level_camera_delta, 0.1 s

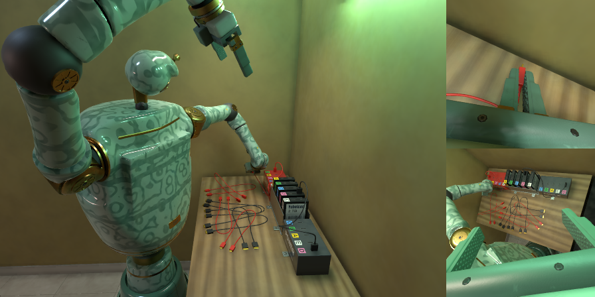R 24 9 628, 39 78 49, 46 29 -84, 110. L 157 625 1337, -9 64 77, 97 -10 20, 8. Base. Camera 700, -1 34 94, 100 2 0

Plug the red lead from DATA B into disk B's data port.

R501500500 L525472472490488488492 B500500500
